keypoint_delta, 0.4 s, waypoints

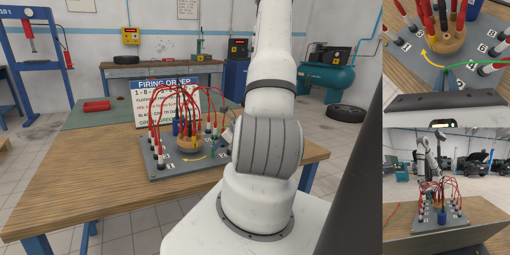R 102 407 720, -54 78 31, 50 0 87, 10. Base. Camera 475, 0 40 91, 100 0 0

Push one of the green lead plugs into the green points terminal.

R501515500505500508495500491 B500500500
